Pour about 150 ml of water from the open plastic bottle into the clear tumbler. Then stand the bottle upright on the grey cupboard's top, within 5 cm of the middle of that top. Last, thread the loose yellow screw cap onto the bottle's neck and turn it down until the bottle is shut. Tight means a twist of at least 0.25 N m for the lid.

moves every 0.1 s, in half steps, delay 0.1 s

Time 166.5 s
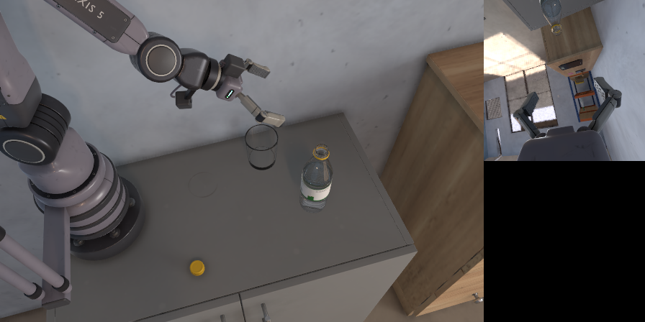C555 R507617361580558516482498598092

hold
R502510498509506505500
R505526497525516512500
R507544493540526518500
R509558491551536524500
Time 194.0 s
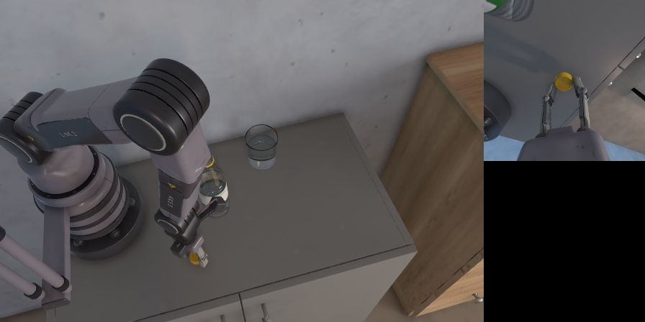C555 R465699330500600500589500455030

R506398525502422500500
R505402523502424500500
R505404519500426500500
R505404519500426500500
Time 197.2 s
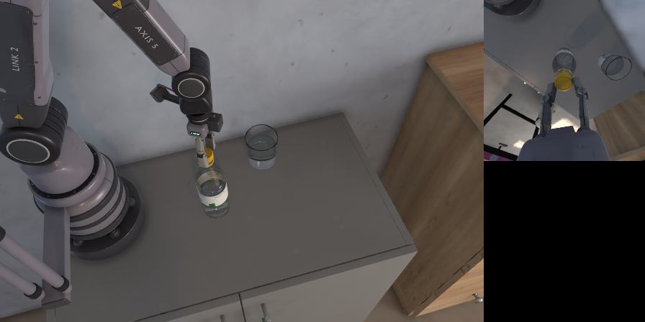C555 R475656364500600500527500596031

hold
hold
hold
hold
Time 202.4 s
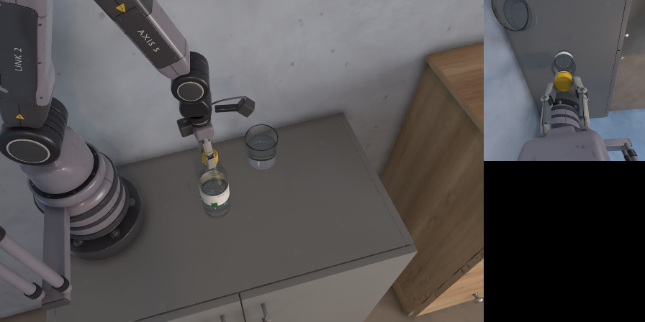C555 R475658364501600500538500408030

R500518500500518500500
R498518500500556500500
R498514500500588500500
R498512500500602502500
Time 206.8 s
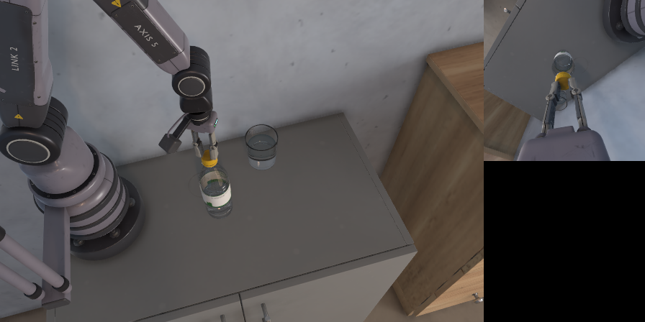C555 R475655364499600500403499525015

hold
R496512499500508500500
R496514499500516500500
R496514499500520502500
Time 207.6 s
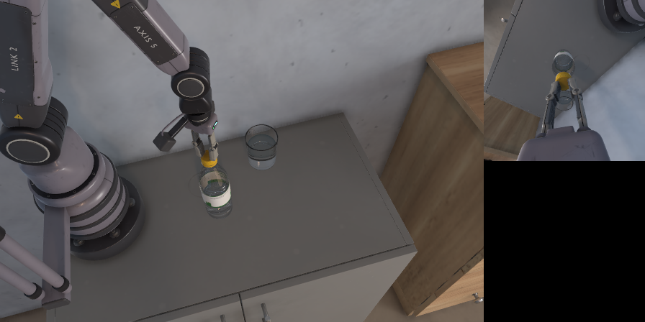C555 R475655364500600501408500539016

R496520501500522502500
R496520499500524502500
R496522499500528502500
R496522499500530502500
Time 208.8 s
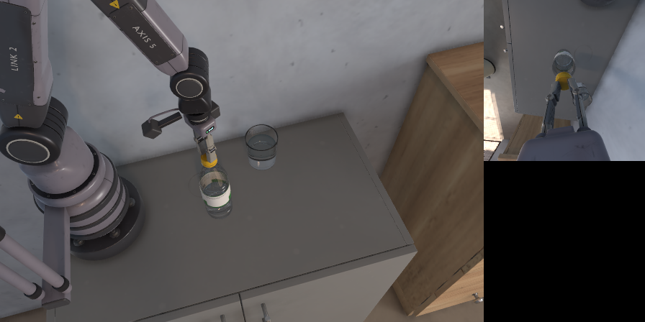C555 R475655364500600501433500574016

R494524499500524502500
R496524499500526502500
R496524499500526502500
R496524499500528502500
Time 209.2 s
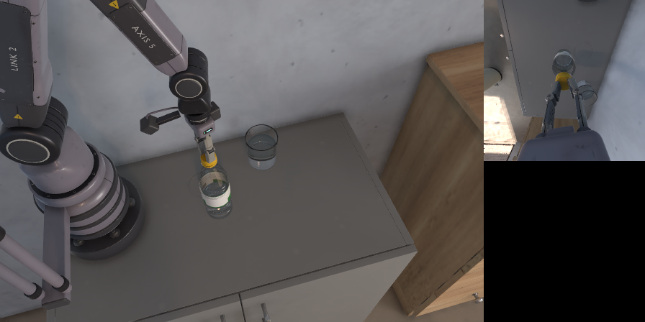C555 R475655364501600501443500582016

R496526499500528502500
R496526501500526502500
R496526499500516502500
R496526499
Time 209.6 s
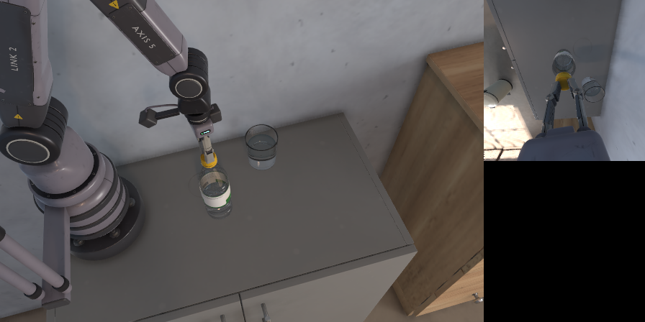C555 R475655364501600501460499592017

hold
hold
R498508500500502502510
R500490500500502502540
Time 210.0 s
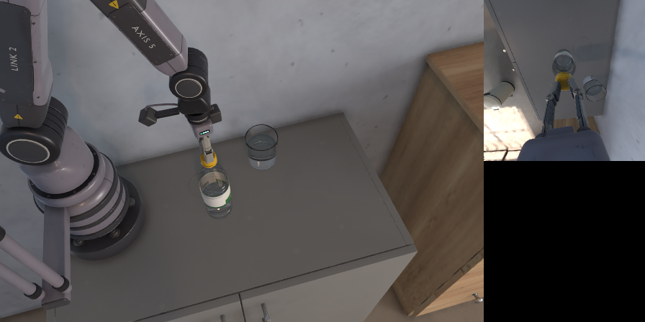C555 R475655364501600501462499593016

R502468500500502502540
R502448500500502500540
R500438500500500500540
R500438500500500500540
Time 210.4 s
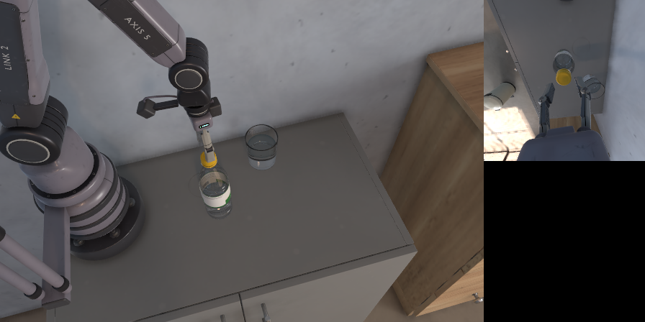C555 R475649364500600501463499593042

R500448500500500500540
R500464500
R500482500
hold
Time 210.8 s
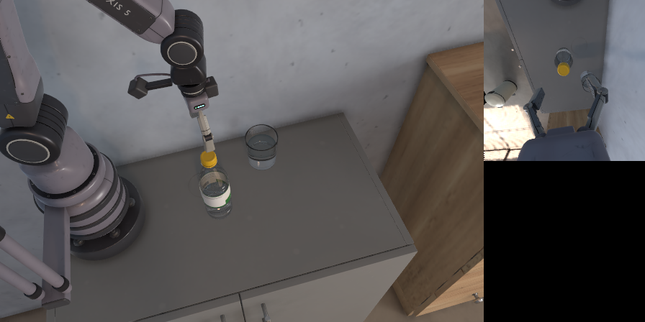C555 R475639364500600501463499593078

hold
R500500500
hold
hold
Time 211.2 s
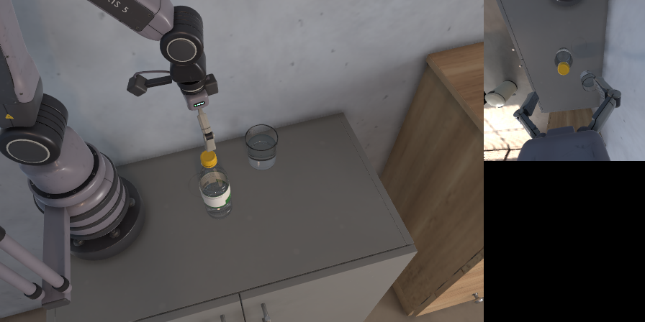C555 R475638364500600501463499593091

hold
hold
hold
hold
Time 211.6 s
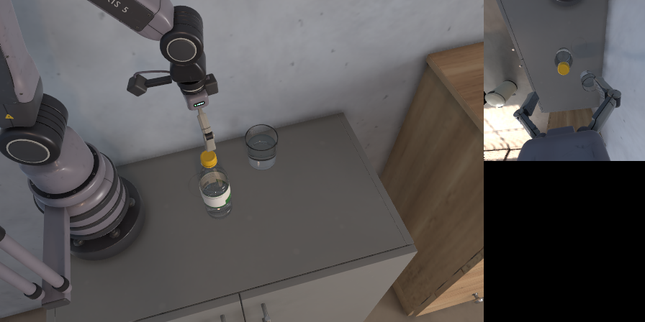C555 R475638364500600501463499593091

hold
hold
hold
hold
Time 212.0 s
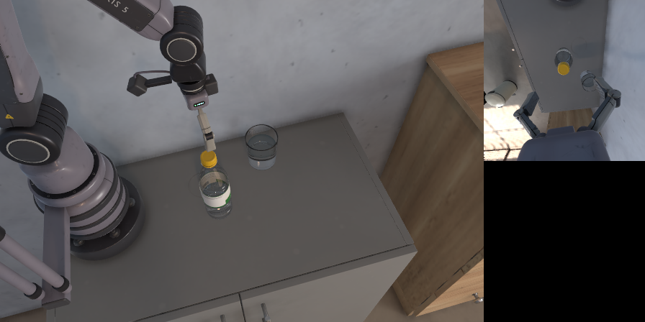C555 R475638364500600501463499593091

hold
hold
hold
hold
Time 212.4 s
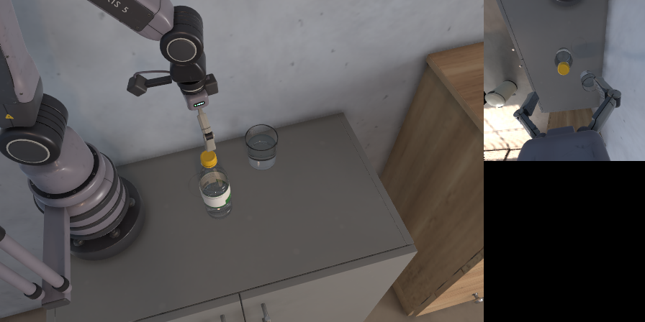C555 R475638364500600501463499593091

done
